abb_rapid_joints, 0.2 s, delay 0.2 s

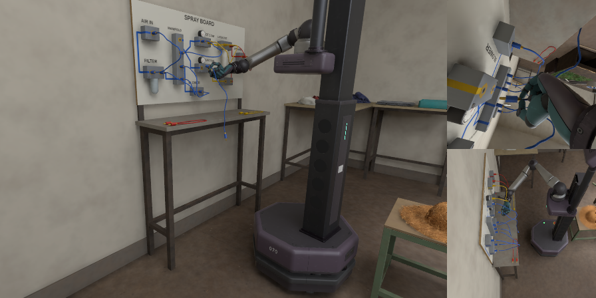R joints 46 85 62 93 22 42 73, 567 195 1061, 24 87 44, -17 48 -86, 0, tips 15 37 106, 19 53 108, 7 44 68, -10 42 60, -22 40 55. Torso joints 796. Base. Camera -649 1198 996, 71 -66 -25, -68 -74 2
MoveAbsJ [46.2,85.2,61.6,92.8,22.1,42.4,73.0], vmax, fine, tool0;
g_MoveTo 0.0;
Set_thumb [14.9,37.1,106.3];
Set_index [18.9,52.8,108.4];
Set_middle [6.6,43.6,68.2];
Set_ring [-10.0,41.6,60.3];
Set_little [-21.6,40.2,54.8];
Set_torso [795.7];
Set_base [0.0,0.0,0.0];

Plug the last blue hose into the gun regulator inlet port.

MoveAbsJ [42.5,83.2,58.9,88.1,22.6,48.2,79.7], vmax, fine, tool0;
Set_thumb [18.1,41.7,104.4];
Set_index [20.3,47.6,105.4];
Set_middle [6.6,43.7,68.4];
Set_ring [-10.0,41.6,60.4];
Set_little [-20.8,40.2,54.3];
Set_base [0.0,0.1,0.0];
